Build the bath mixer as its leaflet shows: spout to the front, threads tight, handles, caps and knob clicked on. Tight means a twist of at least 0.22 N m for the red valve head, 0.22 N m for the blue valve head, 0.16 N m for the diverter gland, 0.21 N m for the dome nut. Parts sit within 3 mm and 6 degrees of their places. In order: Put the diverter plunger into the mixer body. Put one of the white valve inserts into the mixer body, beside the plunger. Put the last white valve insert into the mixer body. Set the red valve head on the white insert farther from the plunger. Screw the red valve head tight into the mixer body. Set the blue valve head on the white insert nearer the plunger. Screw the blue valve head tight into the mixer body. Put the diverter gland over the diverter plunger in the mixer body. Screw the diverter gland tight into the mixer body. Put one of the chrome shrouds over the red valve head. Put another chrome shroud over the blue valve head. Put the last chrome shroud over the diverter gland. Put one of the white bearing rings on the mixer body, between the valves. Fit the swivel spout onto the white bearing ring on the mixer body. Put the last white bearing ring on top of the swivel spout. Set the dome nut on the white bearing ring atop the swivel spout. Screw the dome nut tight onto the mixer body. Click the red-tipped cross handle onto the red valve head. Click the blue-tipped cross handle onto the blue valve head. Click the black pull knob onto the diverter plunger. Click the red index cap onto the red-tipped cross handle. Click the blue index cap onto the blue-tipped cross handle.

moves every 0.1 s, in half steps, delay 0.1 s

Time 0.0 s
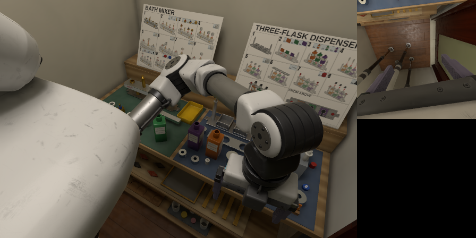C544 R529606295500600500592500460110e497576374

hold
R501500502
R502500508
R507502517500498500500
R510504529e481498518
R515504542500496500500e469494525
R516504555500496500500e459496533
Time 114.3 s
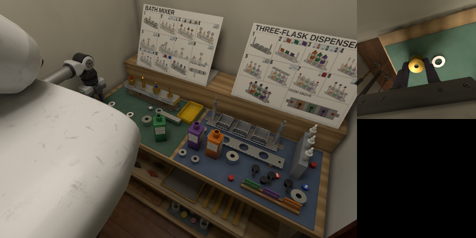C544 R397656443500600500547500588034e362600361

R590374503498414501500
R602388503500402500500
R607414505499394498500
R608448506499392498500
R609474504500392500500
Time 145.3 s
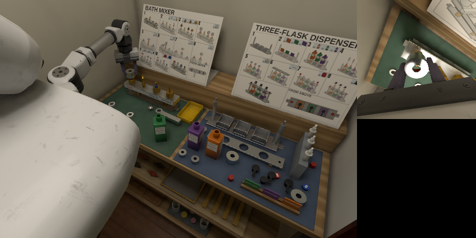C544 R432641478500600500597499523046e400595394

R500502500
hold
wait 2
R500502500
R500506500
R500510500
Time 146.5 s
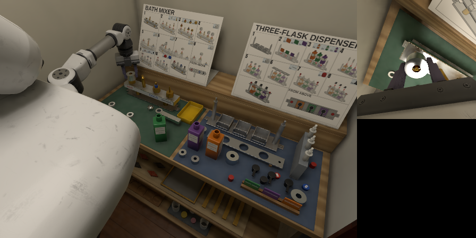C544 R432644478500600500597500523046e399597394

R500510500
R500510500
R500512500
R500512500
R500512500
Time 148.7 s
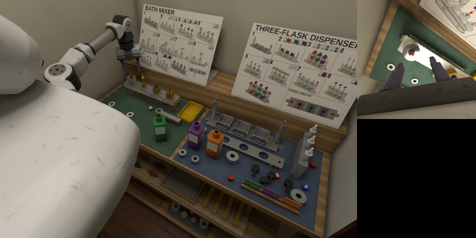C544 R436632473500600500596500526059e399592393

R582478419500484500500
R588496413499482498500
R589502411497482499500
R589500411497482499500
R590500412499482498500
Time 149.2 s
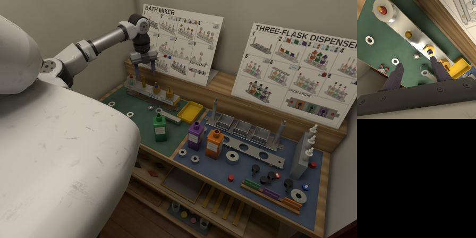C544 R458628452499600500591500541062e395587390

R590502412499482498503
R589502411497482499500
R592502411497482499500
R592502411499482498500
R589502411499482498500
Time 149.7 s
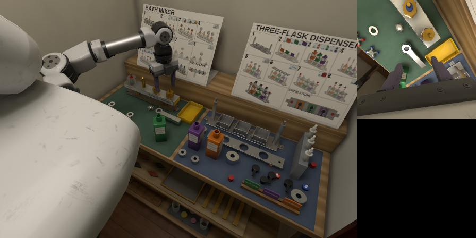C544 R484628427500600500582500557065e403582392

R588500413499482498500
R588500413498482501500
R590500412498484501500e570502524
R589500411499484498500e572510525
R588500413499482498500e577498517
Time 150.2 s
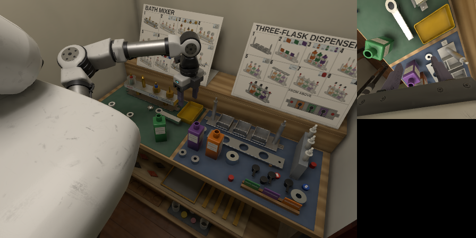C544 R508628404500600500572500569065e419579396

R588500413500482500500e585492510
R588500413500482500500e594510514
R588504413499482498500e597510508
R588508413499482498500
R585526415500484500500
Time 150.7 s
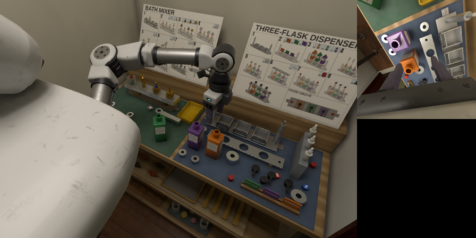C544 R532629381500600500560500580065e444579398

R581552420500484500500
R568574435499486498500
R547584454499490498500
R526576473
R510556489
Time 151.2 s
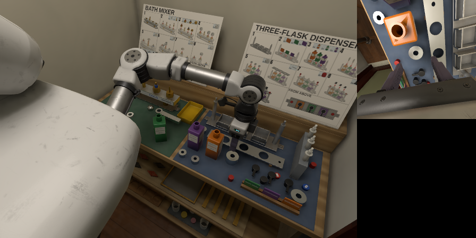C544 R547646366499600500551500586065e463584397

R502530499
hold
hold
R500500500
hold
R500506500
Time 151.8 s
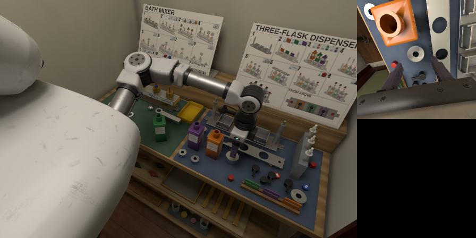C544 R548650365500600500551500586065e463585397

R498512501
R498524501
R498538501
R499546498
R500548500
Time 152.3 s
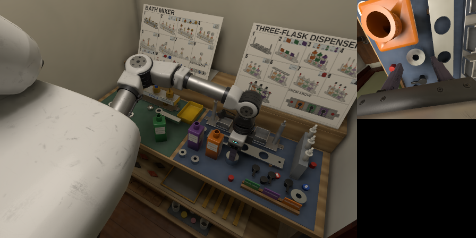C544 R547658365500600500551500586065e464589398

R500538500
R500524500
R500512500
hold
hold
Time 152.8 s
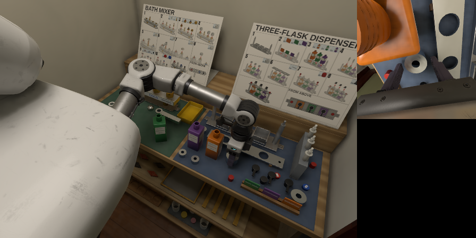C544 R547664365500600500551500586065e465592398

hold
R500500500500498500471
hold
hold
hold
hold
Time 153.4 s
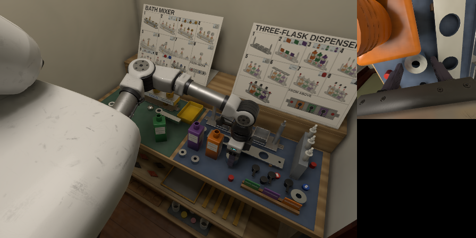C544 R547664365500600500551500586049e465592398

hold
hold
hold
R500484500
R500464500
R500432500
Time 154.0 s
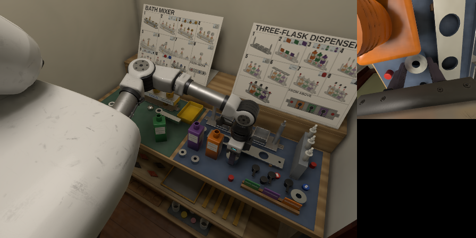C544 R547662365500600500551500586047e464590398

R500406500
R498382504
R493374509500502500500e486466492
R477388525e474488504
R460412547500504500500e456490507
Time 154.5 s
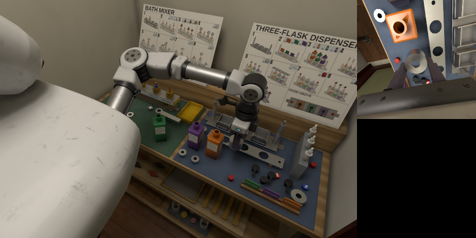C544 R547637366501600500551500586047e461581396

R439444570500506500500e431494513
R425470586501508502500
R418490594501508502500
R418498597500508500500e405504504
R416500598500508500500e407504499
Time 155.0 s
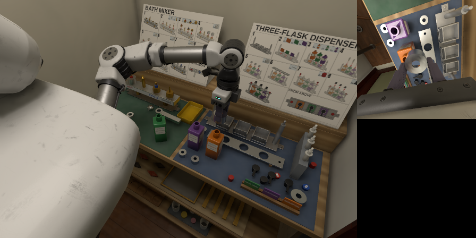C544 R528623387501600500556499583047e438581399

R415500596501508502500
R417500595501506502500
R418500597500506500500
R418500597500508500500
R416500598501508502500
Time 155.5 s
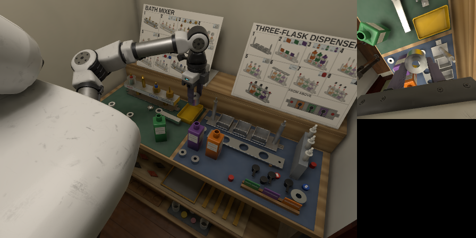C544 R506623413501600500562500579047e417586398

R415500596501508502500
R417500595501508502500e454500485
R417500595502508499500e461496486
R418500597502508499500
R418510594501506502500
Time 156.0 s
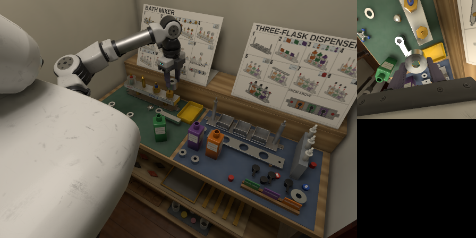C544 R483624438501600500568500574047e406587395

R426524587501506502500
R441546569503506501500
R458564548
R479560524
R493542509500502500500
